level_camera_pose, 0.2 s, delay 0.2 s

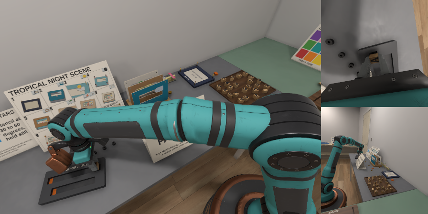R -296 587 250, 5 99 -16, 26 -17 -95, 24. Base. Camera 632, -4 73 68, 100 6 0
R426647313505599484526483405024 B500500500

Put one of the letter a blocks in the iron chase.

R426648313504599489525488404000 B500500501
